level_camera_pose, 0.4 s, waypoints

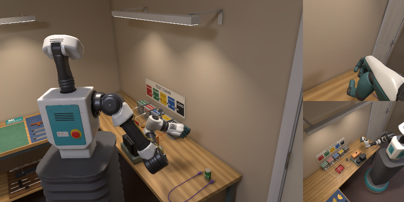R 152 804 1254, 47 80 36, 86 -33 -40, 13, tips 17 27 106, 17 67 108, 6 43 74, -10 40 66, -22 40 59. Base. Camera 997, -3 41 91, 100 6 0
R538701564547580536586467460013t500500500i500500500m500500500r500500500l500500500 B500500500

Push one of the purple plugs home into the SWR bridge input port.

R538701563547580536586467460014 B436462491
